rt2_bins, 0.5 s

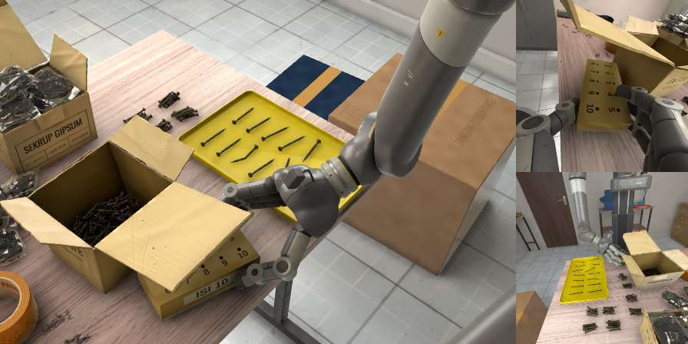R 526 -15 786, 20 86 -47, 98 -15 15, 75, tips 0 -47 175, 30 32 176, 0 51 178, -30 48 178. Camera 107 292 1487, 54 -44 -72, -61 -79 4

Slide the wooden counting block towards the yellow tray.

0 122 118 128 126 127 105 155 128 128 128 128 128 128 128 128 128 128 128 128
